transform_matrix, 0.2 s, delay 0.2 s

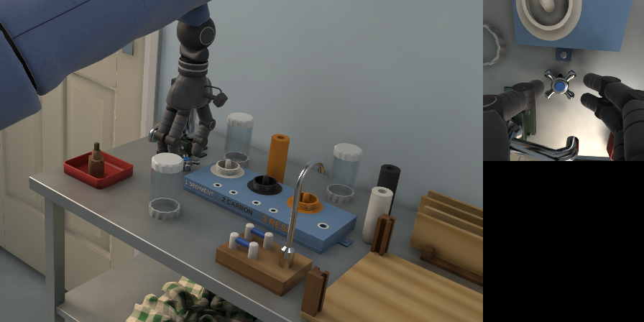R 804 -60 859, 0 0 -100, -100 2 0, 51, tips 0 -38 177, 15 36 178, -15 36 178. Camera -181 -831 1425, 77 49 -42, 58 -81 11
matrix: -0.017 -1.000 0.003 0.804 -1.000 0.017 0.004 -0.060 -0.004 -0.003 -1.000 0.859; gripper: 0.051; thumb: 0.000 -0.038 0.177; index: 0.015 0.036 0.178; middle: -0.015 0.036 0.178

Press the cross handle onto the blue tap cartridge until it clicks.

matrix: -0.010 -1.000 0.003 0.803 -1.000 0.010 0.005 -0.059 -0.005 -0.003 -1.000 0.844
